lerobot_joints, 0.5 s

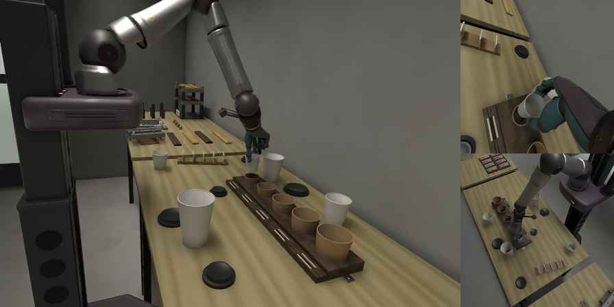R joints -13 58 -24 104 -69 -41 40, 559 30 124, 4 -4 -100, 76 65 1, 51, tips 15 13 125, 23 79 125, 6 78 126, -10 41 61, -21 40 55. Torso joints 875. Base. Camera 68 -852 448, 39 87 -30, 92 -39 7
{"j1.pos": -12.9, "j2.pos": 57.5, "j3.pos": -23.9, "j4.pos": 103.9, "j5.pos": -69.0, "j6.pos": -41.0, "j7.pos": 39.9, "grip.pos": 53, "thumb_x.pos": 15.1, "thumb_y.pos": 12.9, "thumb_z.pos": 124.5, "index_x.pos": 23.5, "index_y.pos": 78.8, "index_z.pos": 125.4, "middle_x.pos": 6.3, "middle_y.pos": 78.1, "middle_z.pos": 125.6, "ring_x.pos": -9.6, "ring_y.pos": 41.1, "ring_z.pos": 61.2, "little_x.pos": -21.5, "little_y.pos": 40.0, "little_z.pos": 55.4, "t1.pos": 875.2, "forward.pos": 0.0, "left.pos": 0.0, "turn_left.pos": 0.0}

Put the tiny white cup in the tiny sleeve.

{"j1.pos": -11.5, "j2.pos": 59.5, "j3.pos": -24.0, "j4.pos": 103.3, "j5.pos": -68.3, "j6.pos": -42.2, "j7.pos": 37.6, "grip.pos": 36, "thumb_x.pos": 15.1, "thumb_y.pos": 18.0, "thumb_z.pos": 124.5, "index_x.pos": 23.5, "index_y.pos": 75.8, "index_z.pos": 125.4, "middle_x.pos": 6.3, "middle_y.pos": 75.4, "middle_z.pos": 124.6, "ring_x.pos": -9.6, "ring_y.pos": 41.0, "ring_z.pos": 60.8, "little_x.pos": -21.5, "little_y.pos": 39.9, "little_z.pos": 54.9, "t1.pos": 875.2, "forward.pos": -0.1, "left.pos": -0.1, "turn_left.pos": 0.0}
